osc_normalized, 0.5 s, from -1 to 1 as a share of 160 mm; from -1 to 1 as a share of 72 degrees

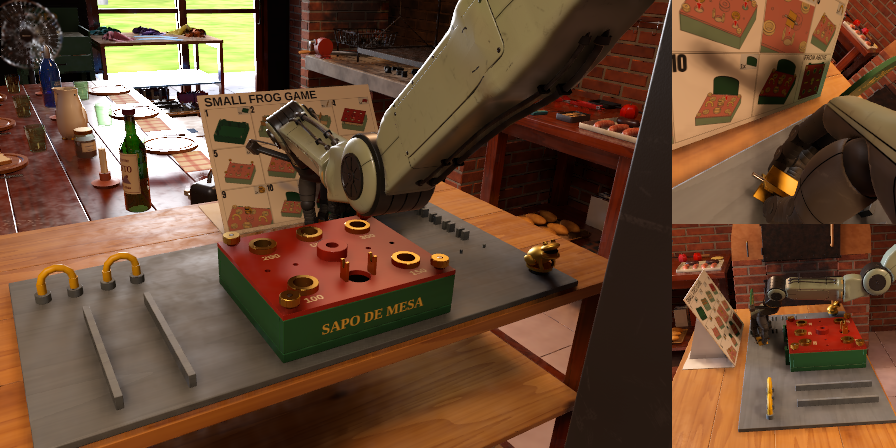R 801 6 37, 0 0 -100, 64 -77 0, 19, tips 19 36 149, 31 73 150, 8 75 149, -14 48 80. Base. Camera -288 308 522, 88 -27 -39, -28 -96 3

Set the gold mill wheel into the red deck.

[-0.046, 0.002, 0.302, 0.000, 0.000, 0.000, 0.86, 0.003, 0.039, -0.011, -0.005, -0.020, -0.008, 0.000, -0.017, -0.004, 0.000, 0.000, -0.013, 0.000, 0.000, 0.000]
